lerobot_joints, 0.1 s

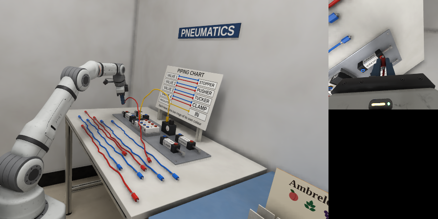R joints -8 38 52 -2 67 67, 787 96 938, 38 2 -93, 79 52 33, 13. Torso joints 253. Base. Camera -343 -658 1240, 90 37 -24, 40 -91 11
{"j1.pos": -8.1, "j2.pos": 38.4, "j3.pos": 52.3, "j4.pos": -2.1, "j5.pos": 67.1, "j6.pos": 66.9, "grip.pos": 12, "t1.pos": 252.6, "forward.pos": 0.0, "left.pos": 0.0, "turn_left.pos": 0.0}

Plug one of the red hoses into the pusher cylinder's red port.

{"j1.pos": -8.4, "j2.pos": 40.5, "j3.pos": 49.4, "j4.pos": -8.9, "j5.pos": 65.4, "j6.pos": 59.1, "grip.pos": 0, "t1.pos": 252.6, "forward.pos": -0.2, "left.pos": 0.0, "turn_left.pos": 0.0}
